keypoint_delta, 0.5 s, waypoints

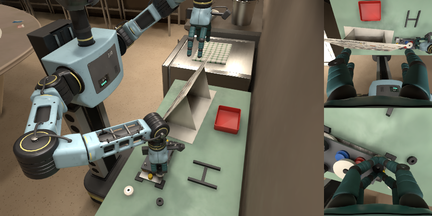R -40 669 417, 0 100 0, 5 0 -100, 0, tips 19 -4 131, 19 7 131, -19 5 131, -19 -6 131. L 121 328 704, 0 100 0, -37 0 -93, 112, tips 19 66 131, 19 -66 131, -19 -66 131, -19 66 131. Base. Camera 729, -3 67 75, 100 5 0

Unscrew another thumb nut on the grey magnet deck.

R500500499482500485520500519t500513493i500480488m500481489r500520489 L500500500500500500500500500 B500500500
